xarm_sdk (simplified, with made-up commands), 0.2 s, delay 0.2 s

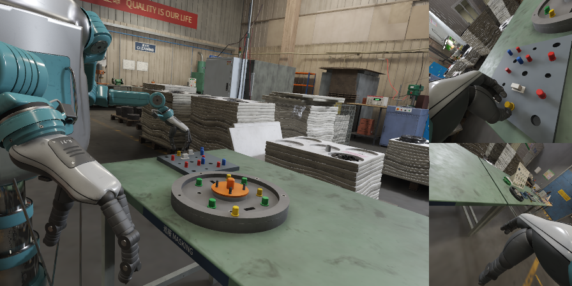R 473 -206 137, 0 0 -100, 100 0 0, 96, tips 15 -12 123, 21 106 124, 4 106 125. L 180 615 55, 0 0 -100, -88 -47 0, 24, tips 15 -27 124, 24 -66 126, 6 -67 125. Base. Camera 693 -434 342, -31 93 -21, 94 34 9
right.set_servo_cartesian([473.3, -206.4, 137.1, -180.0, 0.0, 90.0])
right.set_gripper_position(850)
right.move_thumb(15.0, -12.0, 123.1)
right.move_index(21.2, 105.6, 124.3)
right.move_middle(4.0, 106.3, 125.3)
left.set_servo_cartesian([179.7, 615.3, 55.2, -180.0, 0.2, -62.0])
left.set_gripper_position(217)
left.move_thumb(15.2, -27.2, 124.2)
left.move_index(24.1, -66.2, 125.8)
left.move_middle(6.0, -67.1, 125.2)
base.move(0.0, 0.0, 0.0)

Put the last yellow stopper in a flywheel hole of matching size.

right.set_servo_cartesian([473.5, -206.3, 137.2, -180.0, 0.0, 90.0])
left.set_servo_cartesian([179.6, 615.4, 40.2, -180.0, 0.1, -62.0])
left.set_gripper_position(212)
left.move_thumb(15.1, -28.0, 124.3)
left.move_index(24.1, -66.1, 125.8)
base.move(-0.1, 0.0, 0.0)
